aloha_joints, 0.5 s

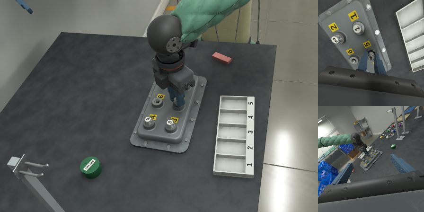R joints 18 24 2 103 -96 71 -34, 814 -271 286, 47 84 -27, 80 -54 -27, 110. L joints 73 26 -96 69 -101 72 -166, 918 124 65, 0 0 -100, 54 84 0, 19. Torso joints 835. Camera 1468 388 718, -58 -34 -74, -35 92 -15
[1.278, 0.446, -1.669, 1.213, -1.755, 1.264, -2.903, 0.17, 0.309, 0.419, 0.028, 1.800, -1.678, 1.230, -0.589, 1.00, 0.835]

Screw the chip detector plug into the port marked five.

[1.276, 0.445, -1.663, 1.210, -1.758, 1.269, -2.801, 0.31, 0.310, 0.419, 0.028, 1.799, -1.678, 1.230, -0.589, 1.00, 0.836]
